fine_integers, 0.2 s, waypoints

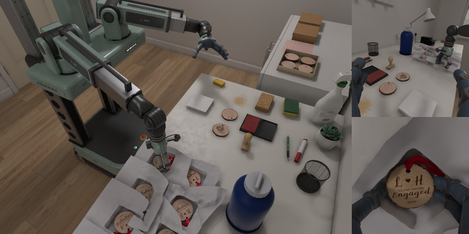R 617 -314 21, 2 0 -100, 73 -68 1, 69, tips 0 -44 145, 12 41 147, -12 41 146. L 596 186 217, 53 -84 -7, -84 -54 5, 126, tips 0 75 145, 12 -74 147, -12 -74 147. Camera 955 -749 846, -35 59 -73, 87 49 -3
61692,-31406,2084,28720,12545,265,6868,0,-4440,14535,1152,4140,14655,-1152,4137,14635,59598,18605,21711,16869,-8748,15308,12610,0,7516,14543,1151,-7410,14652,-1152,-7410,14652

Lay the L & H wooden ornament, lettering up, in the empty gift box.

61703,-31402,2911,28732,12553,242,7346,0,-4533,14531,1152,4536,14659,-1152,4501,14640,59614,18596,21713,16868,-8755,15311,12610,0,7516,14543,1151,-7410,14652,-1152,-7410,14652
